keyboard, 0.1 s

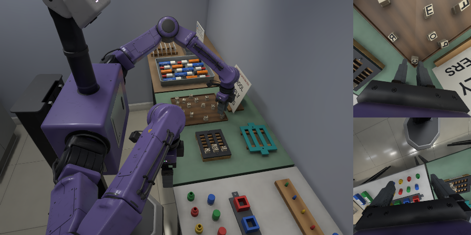R -22 583 389, 0 100 0, -3 0 100, 94. L 241 753 858, 0 100 0, 65 0 76, 27. Base. Camera 819, 1 69 73, 100 -1 0

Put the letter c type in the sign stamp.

L> f4 w1
